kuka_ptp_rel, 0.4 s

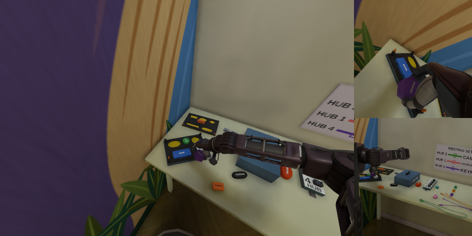R joints 85 34 -108 106 65 -36 25, 476 4 878, 0 0 -100, 52 85 0, 44, tips 12 11 104, 20 68 105, 5 68 105, -9 36 47, -18 35 43. Torso joints 664. Base. Camera 132 22 1394, 73 21 -65, 28 -96 0

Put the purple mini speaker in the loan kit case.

PTP_REL {A1 -0.01, A2 -0.23, A3 -0.03, A4 -0.31, A5 0.21, A6 0.03, A7 -0.15}
GRIP(29.5)
SET_base({forward 52.3, left 11.4, turn_left 0.10})
